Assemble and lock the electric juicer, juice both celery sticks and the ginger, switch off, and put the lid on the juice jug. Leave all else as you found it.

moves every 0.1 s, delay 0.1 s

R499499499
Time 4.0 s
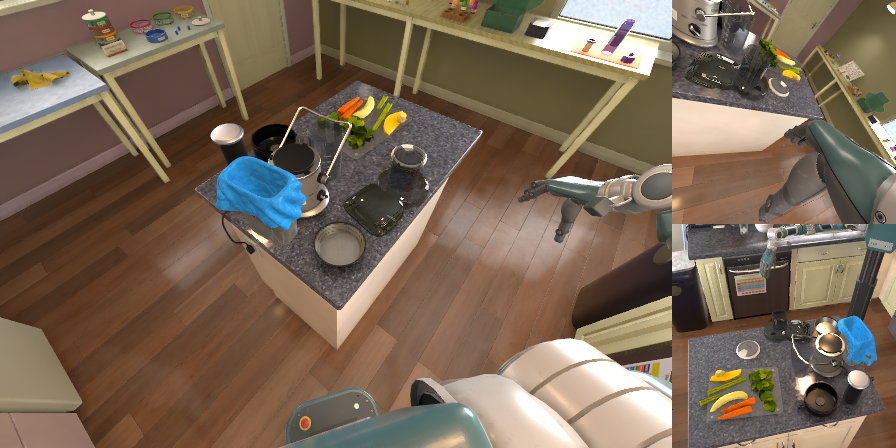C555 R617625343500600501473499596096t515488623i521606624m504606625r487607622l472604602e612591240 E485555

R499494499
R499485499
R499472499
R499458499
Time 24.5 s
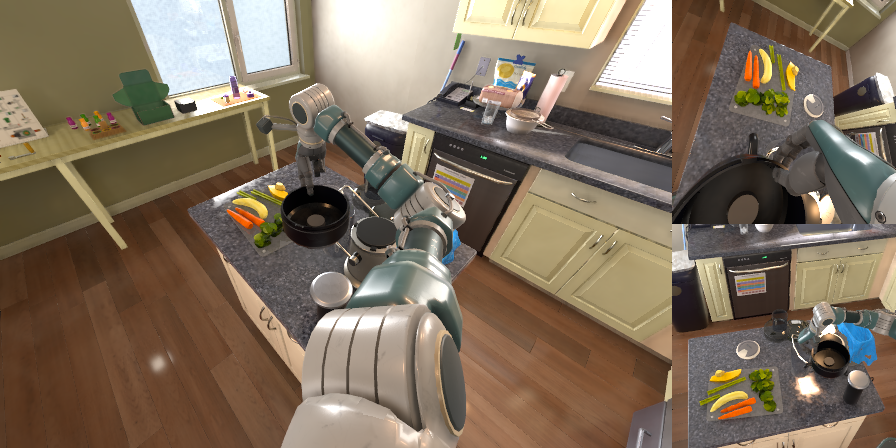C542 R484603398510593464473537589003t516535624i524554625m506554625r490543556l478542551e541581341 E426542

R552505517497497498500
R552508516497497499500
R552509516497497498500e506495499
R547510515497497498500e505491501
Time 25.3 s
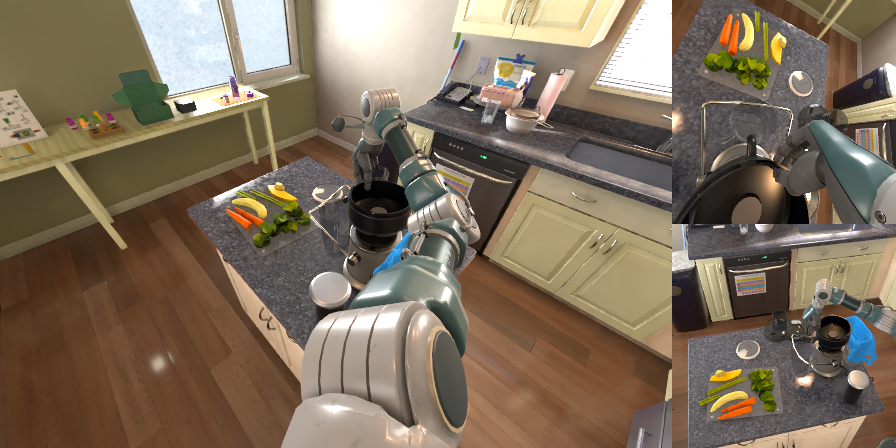C542 R520612411515590459468544584003t515535624i524553625m506554625r490543556l478542551e546584337 E426542

R499507498
hold
R500499499499500500500
hold
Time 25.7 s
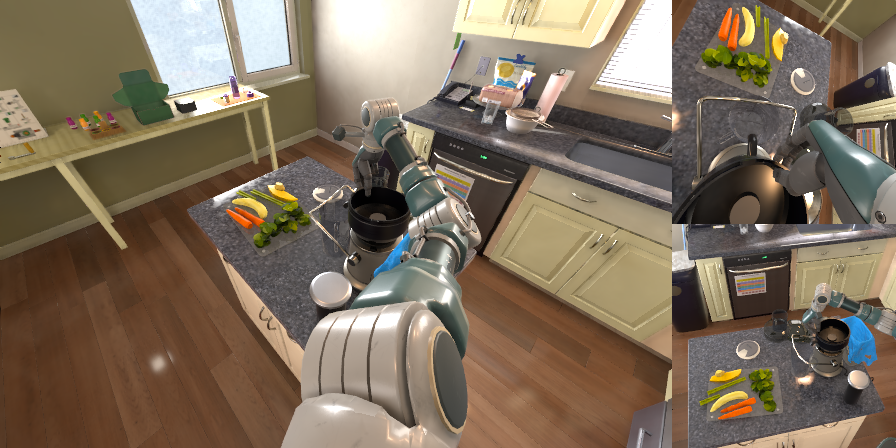C542 R520615411516590459468544584003t515535624i524553625m506554625r490543556l478542551e547585336 E426542

hold
R499498498i498493497m499491495
hold
R499498498499500499500
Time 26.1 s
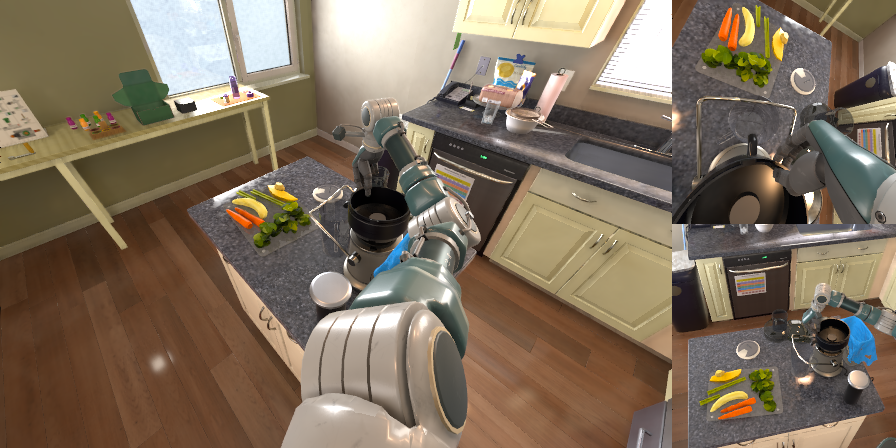C542 R520615411515590459468544584003t515535624i524553625m506554625r490543556l478542551e547585336 E426542

R499499497
R498499497
hold
hold
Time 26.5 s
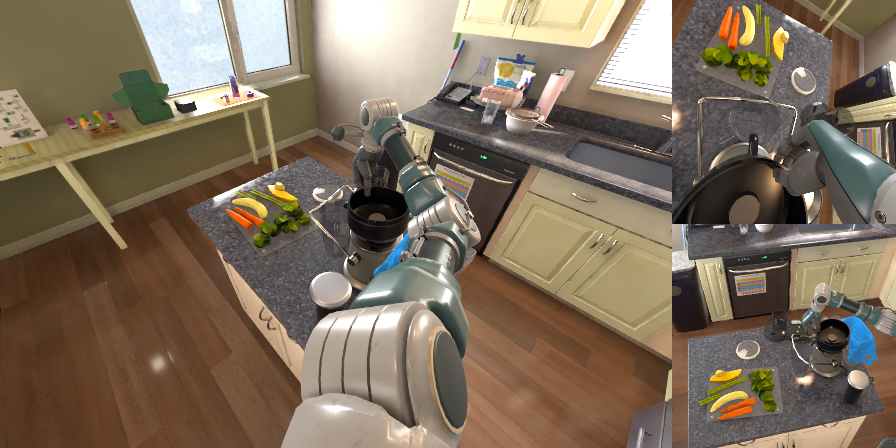C542 R520615411516589458468545584003t515535624i523553625m506554625r490543556l478542551e547585336 E426542

R500504499502497500500
R500510499504495500500
R500512498503496500500
R500509498
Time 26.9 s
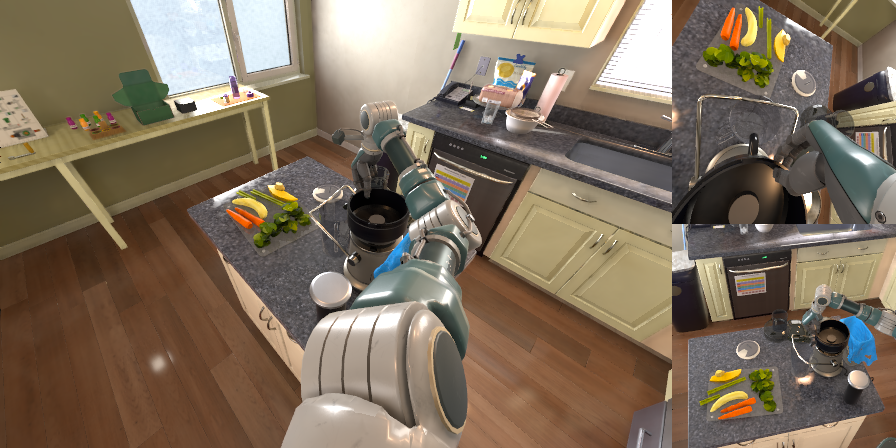C542 R520618411517591462465542584003t515535624i523554625m506554625r490543556l478542551e548586335 E426542

R500508498
R499507498
R499504498500500500500
hold
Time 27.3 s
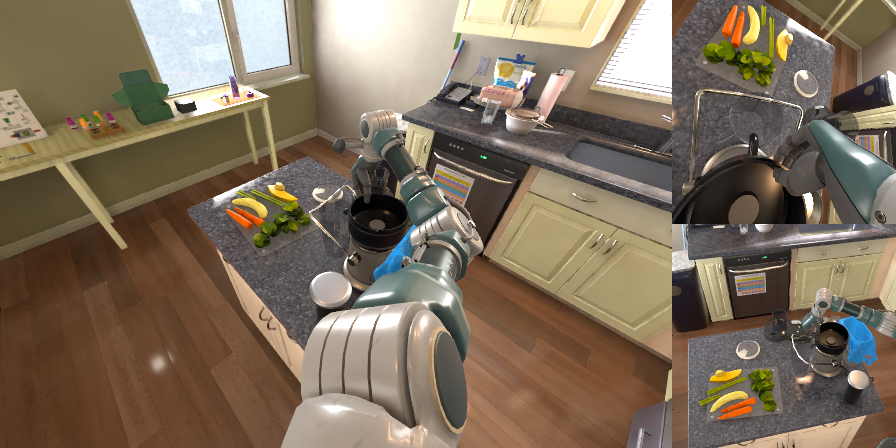C542 R520622411518591463464541584003t515535624i523554625m506554625r490543556l478542551e548589334 E426542

hold
hold
R500500499t500512496i499495498m500492496
R500501499t500509497i499496499m500494497
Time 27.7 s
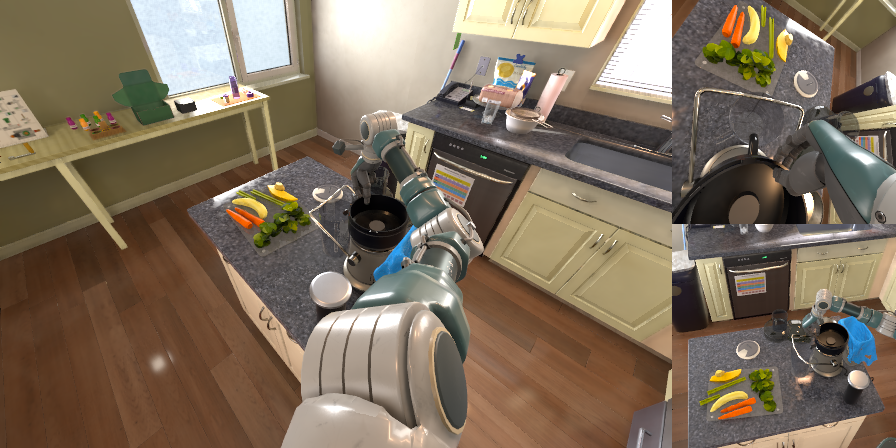C542 R520622411518592464464540584003t515535624i523554625m506554625r490543556l478542551e548589334 E426542

Rt499508498i500497499
Rt499507498m500496498
Rt499506498i500498499l501500501
Rm500497499r500499501
